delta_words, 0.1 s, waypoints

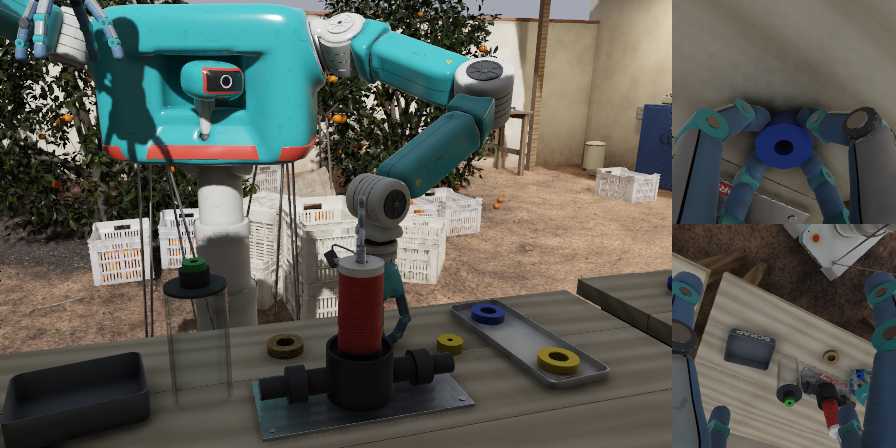R -389 -41 820, 0 100 1, 100 0 -5, 126, tips 0 -73 123, 72 0 123, 0 72 123, -72 0 123. L 57 373 734, -1 100 1, -5 -1 100, 30, tips 0 22 123, 22 0 123, 0 -22 123, -22 0 123. Base. Camera 386, 0 26 97, 100 0 0

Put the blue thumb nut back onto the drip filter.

R left 1 tipnear 1 L right 0 close 16t500473483i462500472m500538472r538500472 B500500500
